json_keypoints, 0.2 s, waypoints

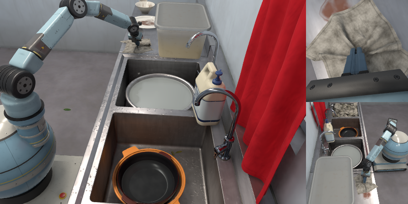R 651 817 271, 12 52 -85, 98 -22 0, 3. Camera 836 -933 1107, -2 78 -62, 100 5 3
{"arm": {"points": [636.7, 754.2, 372.2, 639.7, 819.2, 270.7, 661.9, 814.1, 270.7]}}

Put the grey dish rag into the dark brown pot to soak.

{"arm": {"points": [636.7, 733.9, 451.9, 639.3, 799.6, 350.7, 664.8, 793.4, 350.7]}}
